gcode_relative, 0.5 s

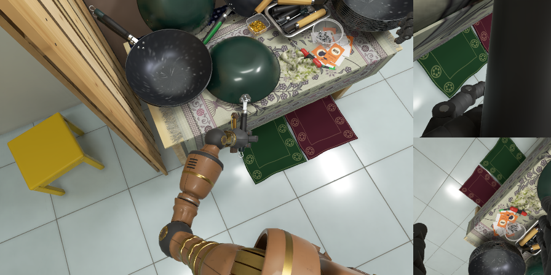R 666 39 980, 0 0 -100, 0 100 0, 126, tips 0 -75 145, 23 74 147, 0 74 147, -23 74 147. L 508 342 422, 47 -46 -76, 3 -85 53, 0, tips 0 9 142, 23 38 46, 0 1 148, -23 40 43. Camera 133 339 1495, 28 15 -95, 37 -93 -4

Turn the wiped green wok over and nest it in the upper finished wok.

T1 G91 G1 X-0.1 Y-0.2 Z0.0
T2 G91 G1 X4.1 Y0.1 Z0.4 A1.1 B-2.5 C-1.3 S0.0
T2 M100 (thumb) 0.0 -4.5 -6.7
T2 M100 (index) 0.0 -16.1 -0.3
T2 M100 (middle) 0.0 -2.6 0.7
T2 M100 (ring) 0.0 -20.9 0.3
